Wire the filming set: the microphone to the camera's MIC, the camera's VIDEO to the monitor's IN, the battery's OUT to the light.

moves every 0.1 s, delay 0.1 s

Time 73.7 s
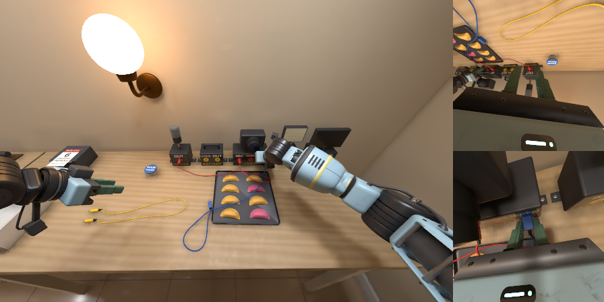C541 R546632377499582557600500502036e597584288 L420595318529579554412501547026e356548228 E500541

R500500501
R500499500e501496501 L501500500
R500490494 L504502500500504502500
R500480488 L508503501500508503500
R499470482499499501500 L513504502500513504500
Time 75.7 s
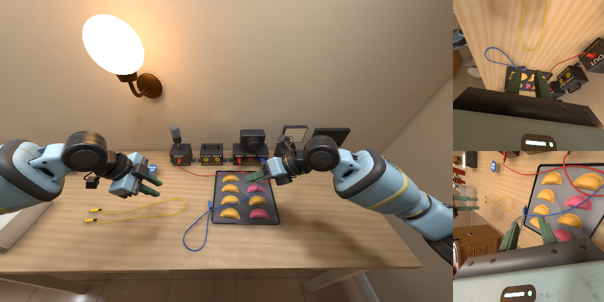C541 R521601324429569514566558548040e620583272 L448605322537592515498484599026e370561266 E500541

R489491477497491508500 L516505503500518506500e516500523
R493494485498494505500 L516506502500518506500
R496497492498497503500 L515506502500518506500
L515506503500517506500
L515506503500517506500
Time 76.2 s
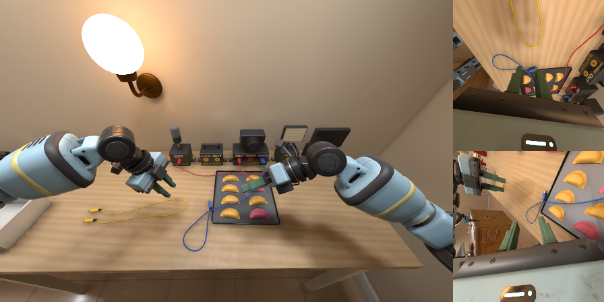C541 R516597315421561502553567552040e620585271 L457608324530595503533486593026e380562278 E500541

R500500501 L515506503500518506500
L515506503500518505500
L515506504500518505500
L515507504501518506500
L516508503500518505500
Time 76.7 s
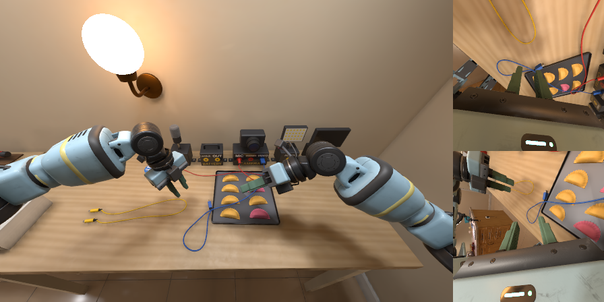C541 R516597315421561502553567552040e620585271 L465612326519598494564492576026e392563288 E500541

L518509503499518504500
L519511504499518503500e526500515
L521513505498518502500
L522515505497518501500
L523518504497517500500
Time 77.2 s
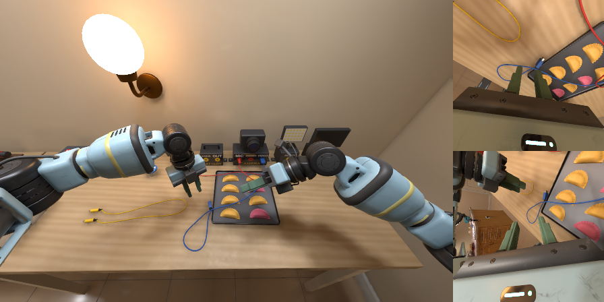C541 R516597315421561502553567552040e620585271 L476618328510599487587498550026e407564296 E500541

L522517504497516500500
L517513503497512500500
L511509502498508499500
L505505501
L501501500500501500500
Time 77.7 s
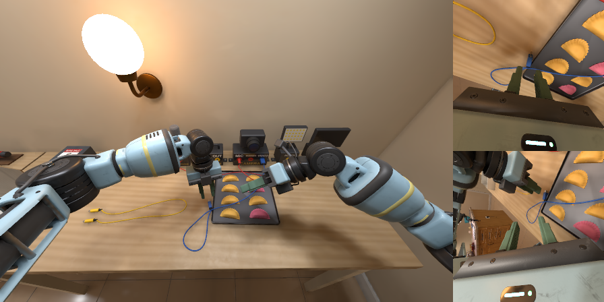C541 R516597315421561502553567552040e620585271 L485625329506598479596500529026e417568298 E500541

hold
hold
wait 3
L500500501
R499501500
L500500500
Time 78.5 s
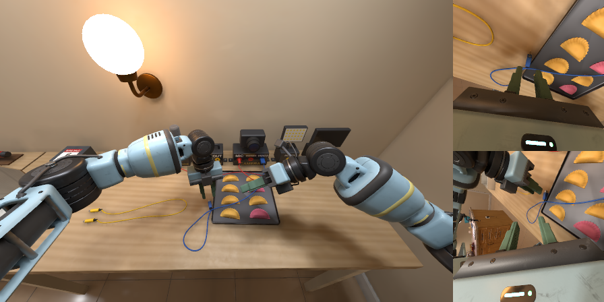C541 R516597315421561502553567552040e620585271 L485625330506598480596500529026e418567299 E500541

hold
hold
L500511499
L500521499
R500500500 L501523498500499500500
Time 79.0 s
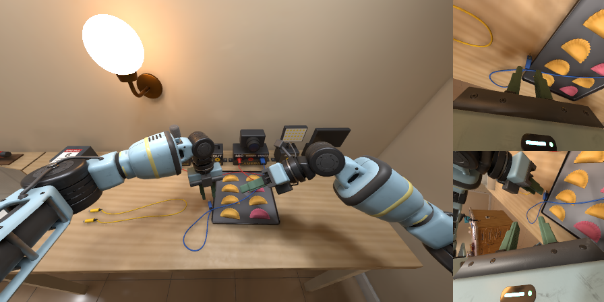C541 R516597315421561502553567552040e620585271 L485630329506598479596500529026e418570298 E500541

L501519499
L501516498
L500512498
L500507499
hold
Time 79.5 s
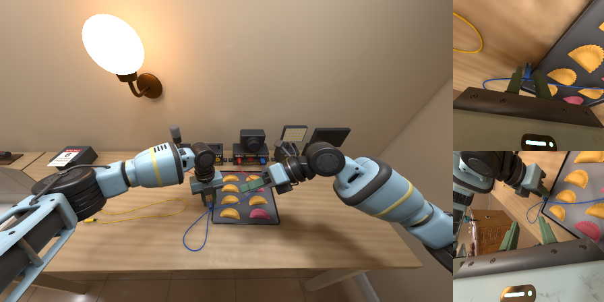C541 R516597315421561502553567552040e620585271 L485637328506598480596500529026e419574297 E500541

hold
L500500500
hold
hold
L500500500500500500474
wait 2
L500500500
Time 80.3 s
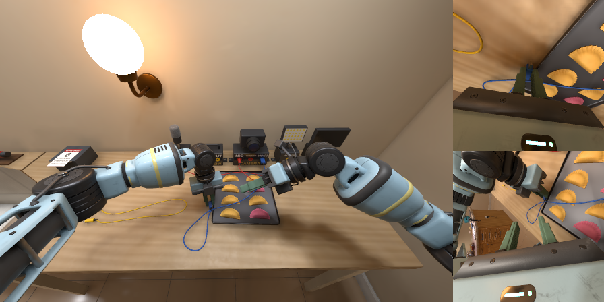C541 R516597315421561502553567552040e620585271 L485637328506598480596500529011e419574297 E500541

L499500501500499500500
L497500503500496500500e497497500
L496500504500493500500e496497500
L496500504500493500500
L496500504500493500500
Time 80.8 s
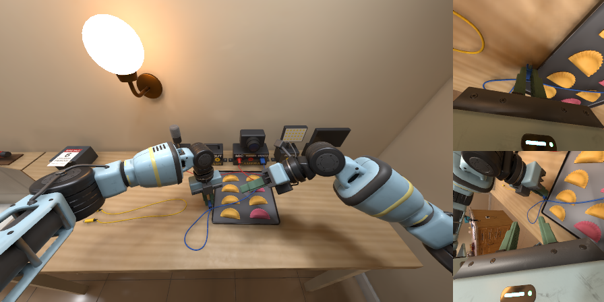C541 R516597315421561502553567552040e620585271 L484637330507598480593500536011e417573297 E500541

L496499505500493500500
L496499504500493500500
L496500504500493500500
L496500504500493500500
L497500503500493500500
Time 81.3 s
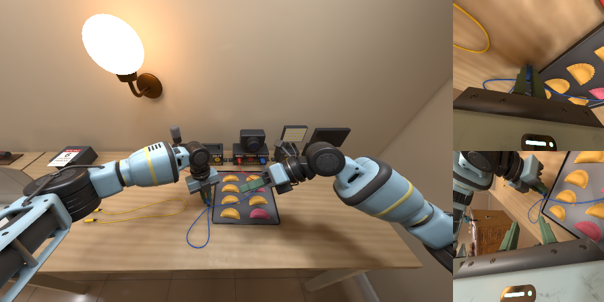C541 R516597315421561502553567552040e620585271 L482637332510598481588500548011e415573296 E500541

L497500503500493500500
L498500503500493500500
L498500503500493500500
L497500502500493500500
L497500502500493500500
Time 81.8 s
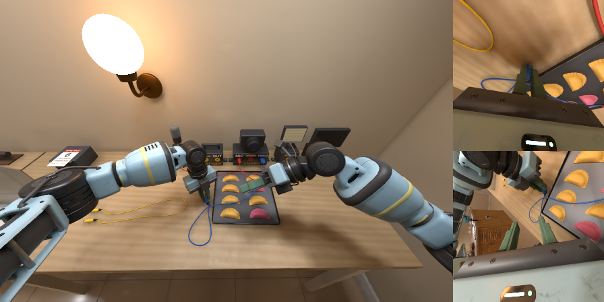C541 R516597315421561502553567552040e620585271 L480637334513598483580500559011e414574295 E500541

L498500503500493500500
L498501503500493500500
L498501503500493500500
L498500502500493500500
L497500502500493500500
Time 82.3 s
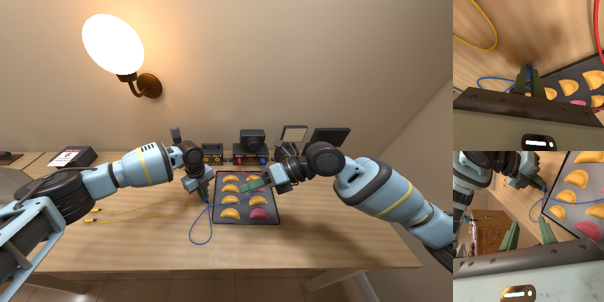C541 R516597315421561502553567552040e620585271 L479637335515598485572500570011e412574295 E500541

L497500503500494500500
L498500503500494500500
L499500502500495500500
hold
hold
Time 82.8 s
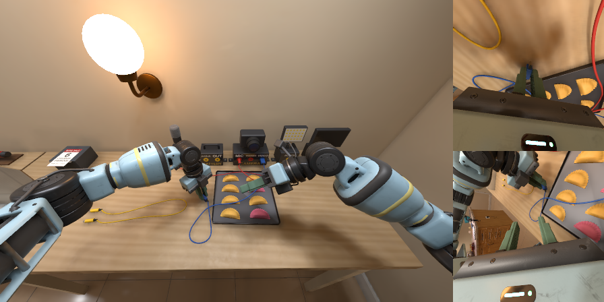C541 R516597315421561502553567552040e620585271 L478637336516598486564500577011e411575294 E500541

L500500500
hold
L500500500500500500521
hold
hold
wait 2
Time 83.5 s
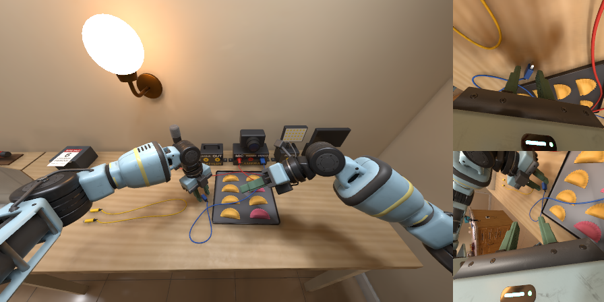C541 R516597315421561502553567552040e620585271 L478637336516598486564500577032e411575294 E500541

hold
L500500501499501499500
L499501501497502497500
L499502501496503497500
L499501501497503497500
L500501501497502497500
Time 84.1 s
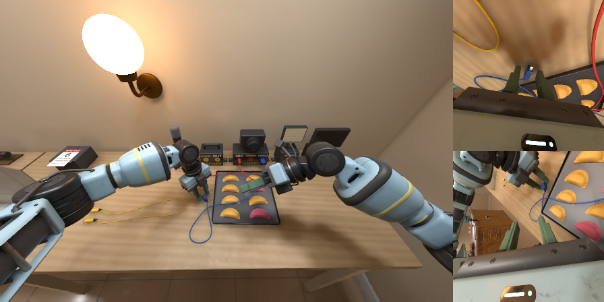C541 R516597315421561502553567552040e620585271 L478638337520596481567501574032e412575294 E500541

L499501501497502497500
L500501500497502496500
L500501501497502496500
L500502501496503497500
L500501501497503497500
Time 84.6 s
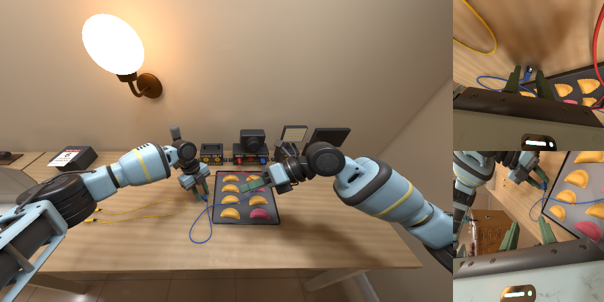C541 R516597315421561502553567552040e620585271 L477638337525593474570501571032e413577294 E500541

L500501501497502497500
L499501501497502497500
L499501501497502497500
L499501501497502497500
L499501501496503497500
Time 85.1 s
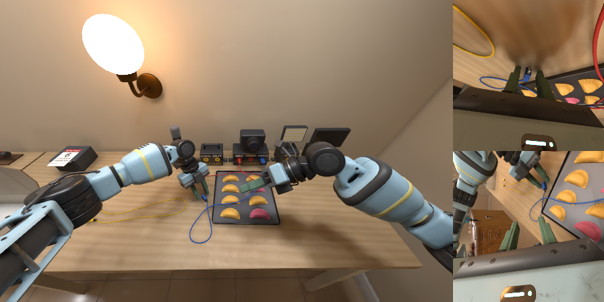C541 R516597315421561502553567552040e620585271 L477639338529590468573500568032e415578294 E500541

L500501501496503496500
L500501501497502497500
L499501501498502497500
hold
hold
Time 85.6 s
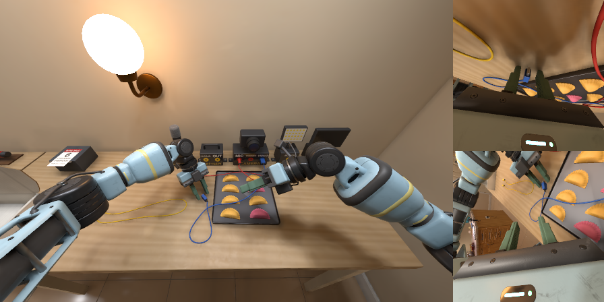C541 R516597315421561502553567552040e620585271 L477639338533586462576500565032e418579295 E500541

hold
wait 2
R500500500500500500497 L500500500499500500468
R500500500500500500497
L500500500500500500500
hold
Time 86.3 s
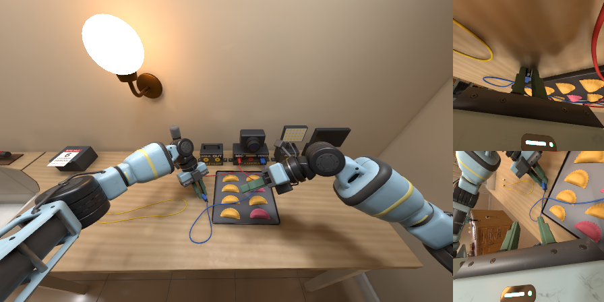C541 R516597315421561502553567552037e620585271 L477639338533586462576500565011e418579295 E500541

hold
L500500500
R499500500 L500494500e497494502
R496501502 L500483500
R493502503 L502475498503500497500
R492503504 L505474495507499492500
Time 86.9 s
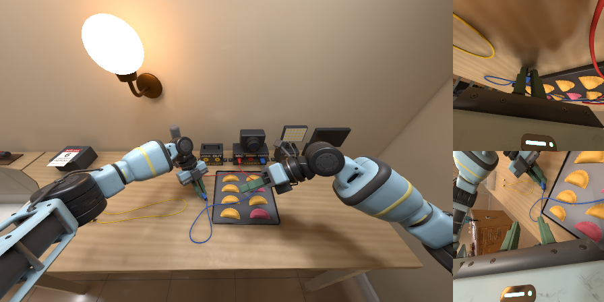C541 R514597316421561502553567552037e618585272 L477634338533586463576499565011e415576295 E500541

R490504505 L507478493510498488500
R488505506e491501508 L508482491511499487500
R486506507 L508485491511499487500
R485505509 L509486491511498486500
R484506509 L509487491511498486500
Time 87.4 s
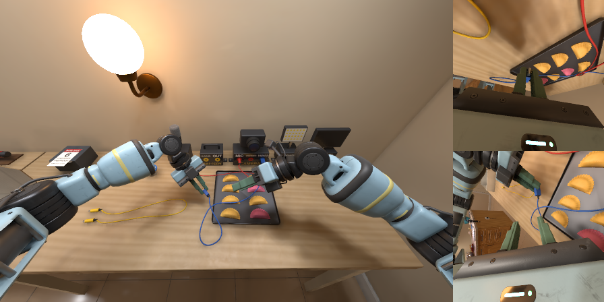C541 R508600319421561501553567552037e612587277 L481624334552583481571470564011e399578287 E500541

R485505508 L508486491512499486500
R486505506 L508486491512499486500e479505482
R488505506 L508485491512499486500
R490504505 L508486491511499487500
R492503505 L507486492510498488500
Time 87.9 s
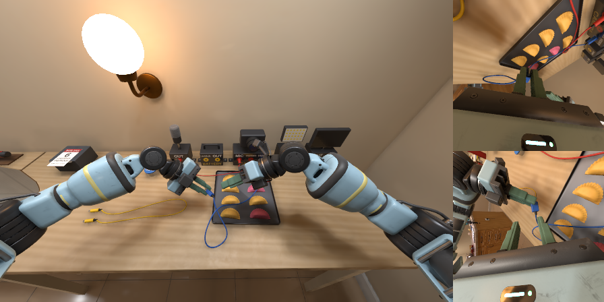C541 R501603323421561502553567552037e606589280 L485616329572569500558440555011e388582277 E500541

R494502504 L506488493509498490500
R495501503 L504491495507499492500
R497501501 L502495497504500495500
hold
hold
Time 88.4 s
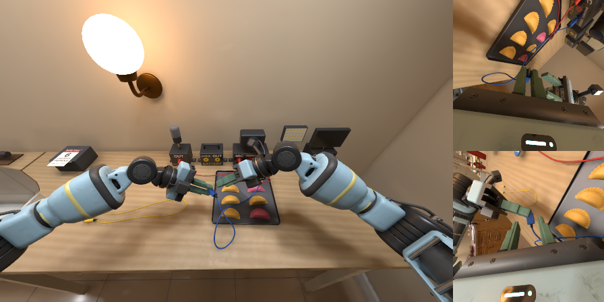C541 R498604324421561502553567552037e604589281 L488611326581558509547426547011e384584272 E500541

hold
R500500500
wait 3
R492507498500501500500
R485514496501502501500
R484516495
R487514495500501500500
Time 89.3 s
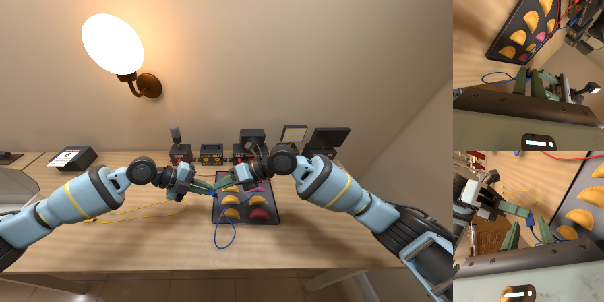C541 R494608323421561503553567552037e601592281 L488612326581558509547426547011e384584272 E500541

R490512495
R492510495
R495506497
hold
hold
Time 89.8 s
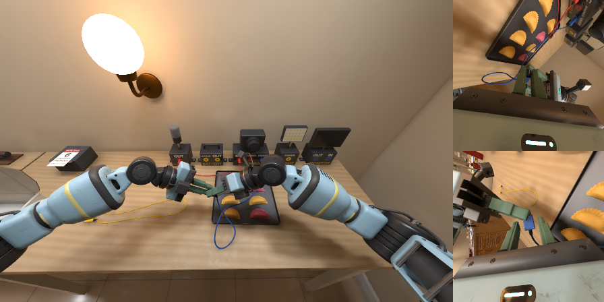C541 R490612321421561504554567552037e598594281 L488611326581558509547426547011e384584272 E500541

hold
hold
hold
R500500500500500500463
hold
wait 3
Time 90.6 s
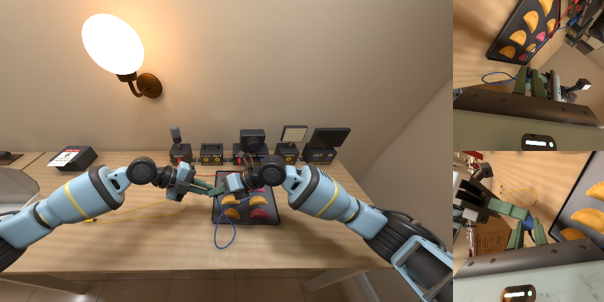C541 R490613321421561504554567552019e599594281 L488611326581558509547426547011e384584272 E500541

hold
L501500500500500500521
hold
hold
hold
L495497499
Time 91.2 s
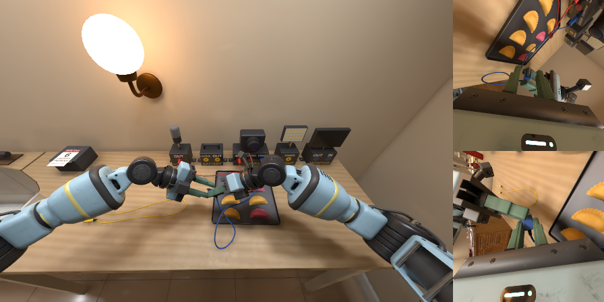C541 R490612321421561504554567552019e598594281 L488611326581558509547426547032e384584272 E500541

R501500500 L486491498
R507498502500501499500 L476486498498497500500
R518494506501503497500 L470483497496492499500
R530489510502505495500 L472486497494488498500
R542486513503507493500 L477491498492486497500
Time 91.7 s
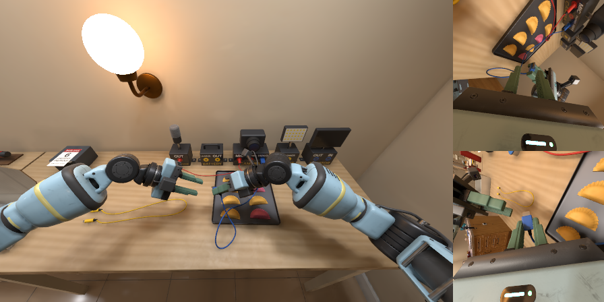C541 R497610323423564508559564550019e604592280 L476605325581557515541428556032e375579264 E500541

R550485515503508492500e532477492 L481495499491485497500e484487483
R553483517503509492500e533475491 L482496499491485497500
R552485517503509492500 L482496499491485498500
R553487517503508492500 L481497498491484498500
R554489517503508492500 L481496499491484497500
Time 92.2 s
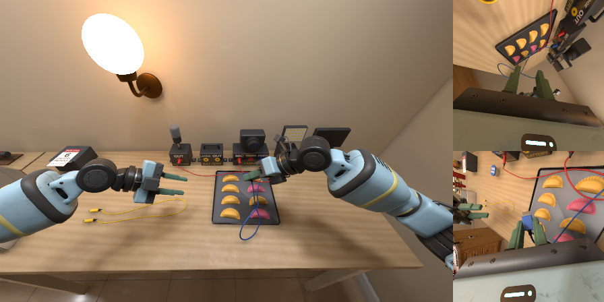C541 R525602332436573524575551543019e620580274 L465602324577557529518437576032e367572255 E500541

R554493516503508491500 L482497498491485497500
R556497517503509491500 L481496499491485498500
R555501517503509492500 L481496499491484498500
R555504517503508492500 L481497498491484498500
R555506517503508492500e516487483 L481497498491485498500
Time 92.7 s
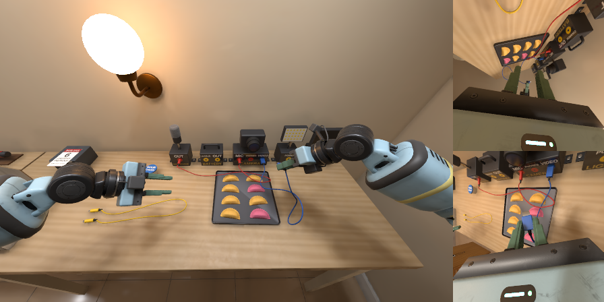C541 R555601341453580537587536533019e631573264 L455600323569559541490451587032e362566247 E500541

R556508517503508492500 L481497498491484497500
R555509516503507492500 L481497498492484497500
R555512515503507493500 L480497498491484498500
R553515514502507494500 L480497499491485498500
R553518513502506494500 L481497498491485498500
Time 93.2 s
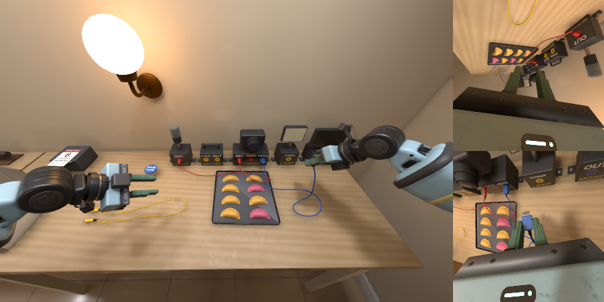C541 R585607350470583546595523521019e637569256 L444598322559563551462466586032e358559239 E500541

R552520513502506494500 L480498498491484498500
R551523512502506495500 L480497498491484497500
R550523512502505495500e503499494 L481497497491485497500
R551523513503505494500 L480497497491484498500
R551521515503506494500 L480497497492484498500
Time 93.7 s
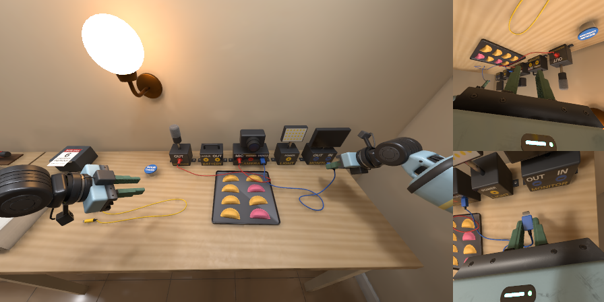C541 R614618357483584552598512513019e639569253 L433596320546570555436483575032e357553233 E500541

R549520516502507494500 L481498497492485498500
R547518517502508493500 L480498497491485498500
R540515515502507493500 L481497498491485498500
R530510512502505495500 L481497497492485498500
R517505508502503497500 L484498497493488498500
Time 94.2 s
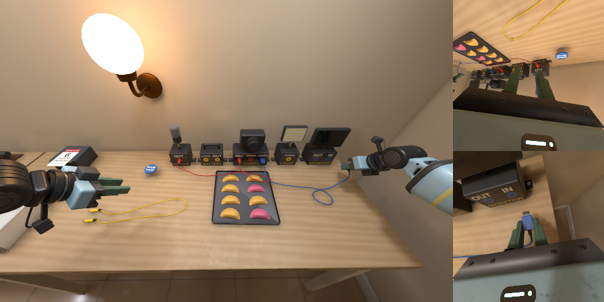C541 R637627365498583556600501501019e635572257 L422595319533577555416496555032e356549229 E500541

R506502503 L489499498495491498500
L494500499497495499500
L498500500499498500500
hold
R500500500
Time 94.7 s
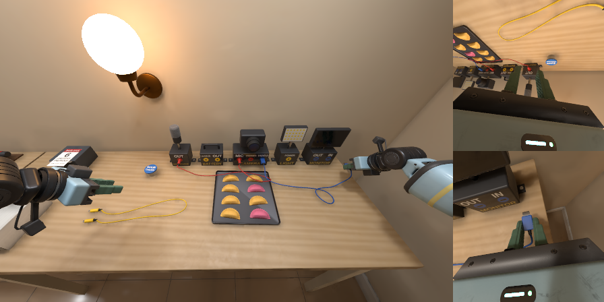C541 R639628365500582557600500500019e635573258 L419594318529579554412500547032e356548228 E500541

hold
hold
R492502504
R484506509
R478508512
R477508513500499500500
